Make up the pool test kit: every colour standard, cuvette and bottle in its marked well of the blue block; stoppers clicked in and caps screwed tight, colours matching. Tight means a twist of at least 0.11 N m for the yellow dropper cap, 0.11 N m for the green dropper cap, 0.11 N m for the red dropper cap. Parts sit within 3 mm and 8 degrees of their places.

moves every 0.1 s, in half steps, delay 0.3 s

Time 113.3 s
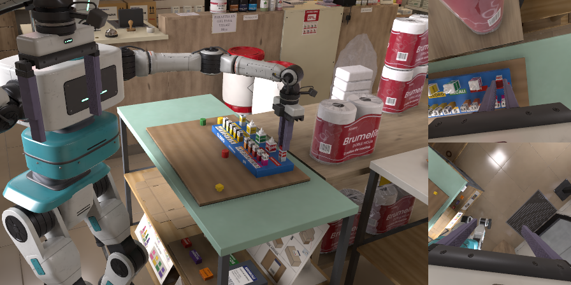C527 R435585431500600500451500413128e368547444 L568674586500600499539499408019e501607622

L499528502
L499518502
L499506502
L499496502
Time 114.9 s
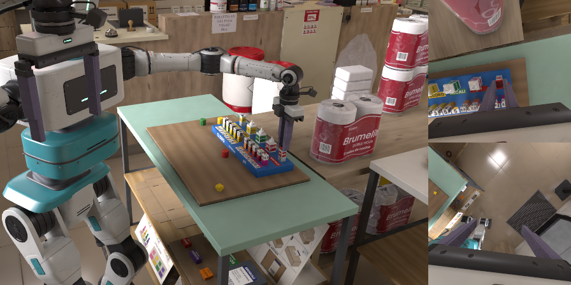C527 R435585431500600500451500413128e368547444 L568674586500600500539500408019e501607622

hold
hold
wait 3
L500482500
L500452500
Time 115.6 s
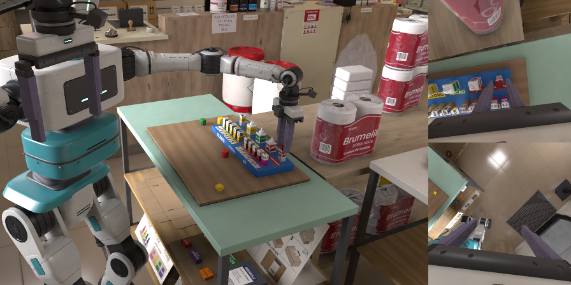C527 R436585431500600500451500413128e368547444 L568676586500600500539500408034e501608622

L480450484500496500500e496474511
L441480457499490502500e492488529
L414510437499486502500e487502536
L406526430500484500500
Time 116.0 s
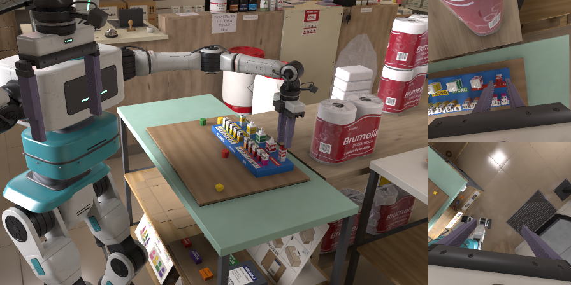C527 R436585431500600500451500413128e368547444 L568671586500600500539500408034e501606622

L403534428500484500500
L402538430499484502500
L403536428499484502500
L403536426499484502500
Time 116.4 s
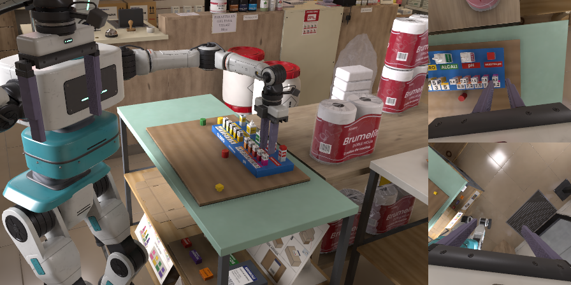C527 R435585431500600500451500413128e368547444 L549671572501600500549500413034e499605628

L405536427499484502500
L408536432499484502500
L421530441499486502500e510508465
L442522455
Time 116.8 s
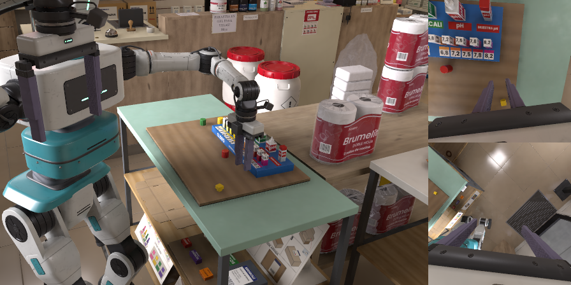C527 R435585431500600500451500413128e368547444 L527679556501600500559500420034e500608627

L463512472499498502500
L483506489
hold
hold
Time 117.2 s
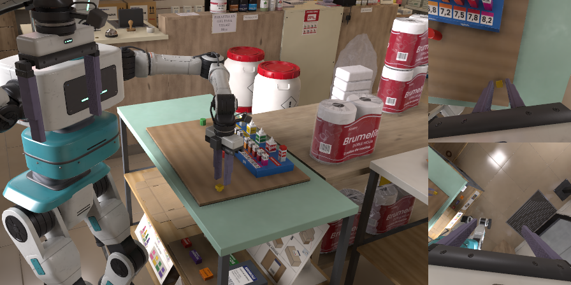C527 R435585431500600500451500413128e368547444 L512685545501600500566500424034e502611620

hold
L502512501
L502524501
L500524500
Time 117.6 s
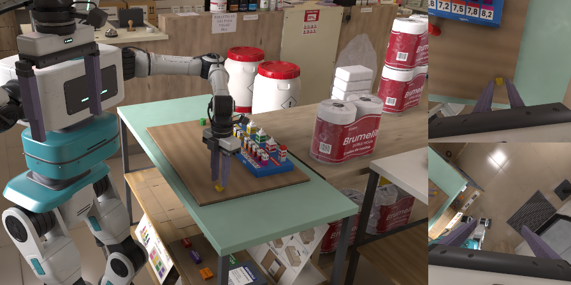C527 R435585431500600500451500413128e368547444 L511686544500600500566500425034e502611619

L500518500500500500478
hold
hold
hold
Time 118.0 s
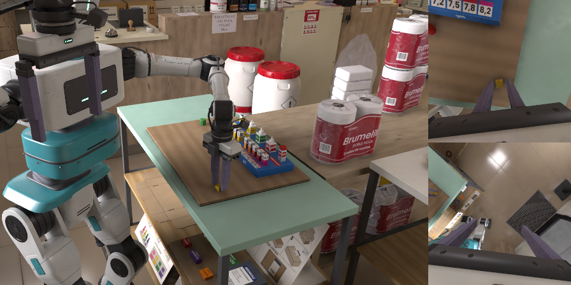C527 R436585431500600500451500413128e368547444 L511690544500600500566500425034e502613618

hold
L500500500
L501496503
L502472513500502500493
